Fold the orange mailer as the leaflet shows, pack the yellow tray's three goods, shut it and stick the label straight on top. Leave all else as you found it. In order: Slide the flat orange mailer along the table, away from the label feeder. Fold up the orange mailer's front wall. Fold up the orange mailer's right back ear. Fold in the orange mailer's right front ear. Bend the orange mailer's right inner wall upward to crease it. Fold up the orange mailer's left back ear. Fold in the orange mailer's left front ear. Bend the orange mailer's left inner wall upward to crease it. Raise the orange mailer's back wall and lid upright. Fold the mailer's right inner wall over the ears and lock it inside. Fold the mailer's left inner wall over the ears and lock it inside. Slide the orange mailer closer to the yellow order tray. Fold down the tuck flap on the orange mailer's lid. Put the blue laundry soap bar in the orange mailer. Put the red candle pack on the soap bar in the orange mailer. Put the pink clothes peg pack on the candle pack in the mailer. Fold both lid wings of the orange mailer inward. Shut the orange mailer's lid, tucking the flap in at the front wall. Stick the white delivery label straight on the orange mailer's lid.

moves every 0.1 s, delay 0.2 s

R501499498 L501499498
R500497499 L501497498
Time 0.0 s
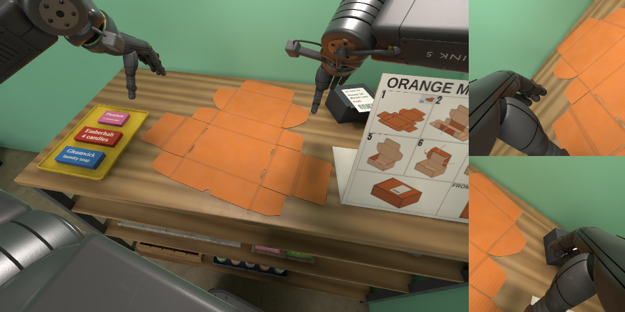C552 R547571350500600500541500591081t513490603i518589604m503590605r489590602l476588586e586517270 L452565354500600500459500409081t513510603i518411604m503410605r489410602l476412586e385550292 E524551

R500492499e499494501 L500492499e500492500
R500485499e499486501 L500485499e500485500
R501477498e500478501 L500477499e500477500
R501470498e500473500 L501469498e501471501
R501466498e499471500 L501466498e501468501
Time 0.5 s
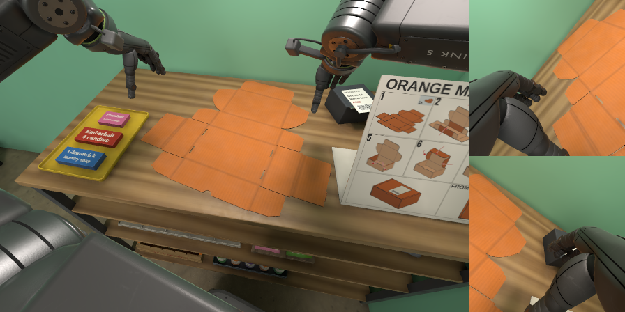C552 R546571350500600500541500591081t513490603i518589604m503590605r489590602l476588586e586515270 L452565354500600500459500409081t513510603i518411604m503410605r489410602l476412586e385549292 E524551

R500466498e499471500 L501466498e501468501
R500468499e499472501 L500469498e501470501
R500471499e499472501 L500470499e500471501
R501472499e499473501 L500471499e500471500
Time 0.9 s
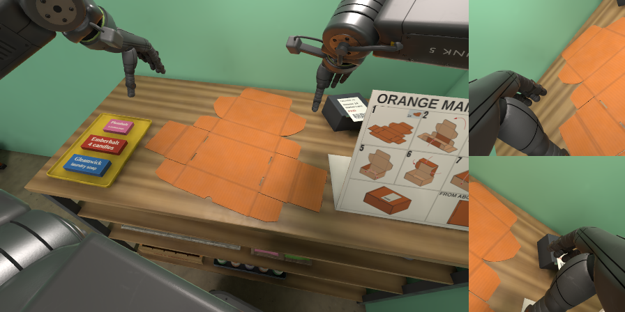C552 R546570350500600500541500591081t513490603i518589604m503590605r489590602l476588586e586515270 L452563354500600500459500409081t513510603i518411604m503410605r489410602l476412586e385548292 E524551

R501473498e499473501 L501472499e500471500
R501472498e500473501 L501472498e500471500
R501470498e499472501 L501470498e500471501
R500471498e499473501 L500471498e500472500
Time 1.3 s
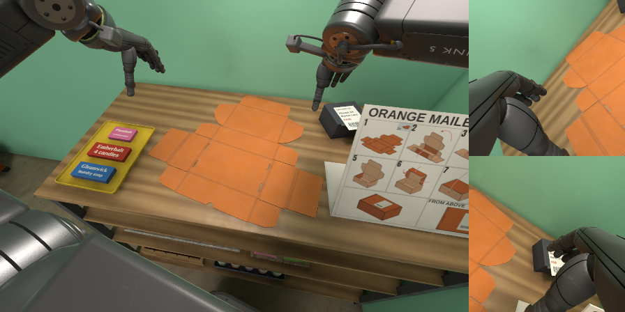C552 R546570350500600500541500591081t513490603i518589604m503590605r489590602l476588586e586515270 L452563354500600500459500409081t513510603i518411604m503410605r489410602l476412586e385548292 E524551

R500472498e499473501 L500472498e500472500
R500475498e500474502 L500475498e500473500
R501480499e500478502 L501480498e500476499
Re500486502 L501487499
